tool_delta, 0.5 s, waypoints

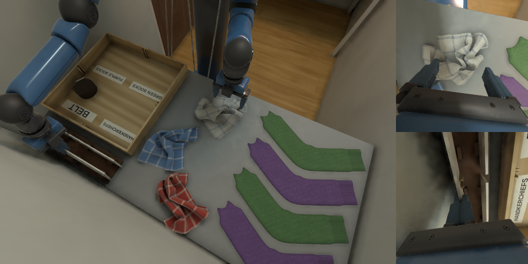R -489 627 200, -8 98 -15, 46 17 87, 5. L 87 631 385, 0 100 0, 87 0 -49, 94. Base. Camera 731, -4 93 37, 100 4 0

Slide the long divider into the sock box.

R500500495500500501501 L500500500 B500500500
